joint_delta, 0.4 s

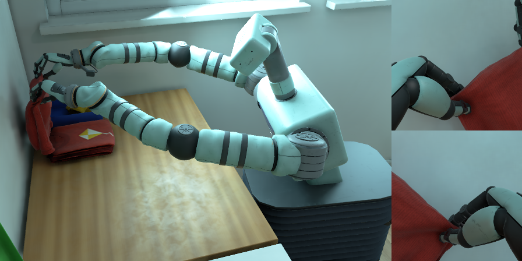R joints 119 53 -82 47 74 -13 37, 898 -200 1021, 73 23 -65, 64 12 76, 2, tips 15 29 106, 19 44 106, 6 44 106. L joints 119 22 -64 39 28 -32 84, 869 -62 1011, 70 -36 -61, -65 2 -76, 2, tips 10 -29 105, 18 -43 106, 3 -45 107. Torso joints 64. Base. Camera 509 993 1536, -8 -84 -53, -100 10 0

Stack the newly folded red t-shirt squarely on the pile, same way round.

R446582562668319415701498t501531487i497481491m498490494 L463550495666511367591498t506470487i498519491m501511493 B500500500
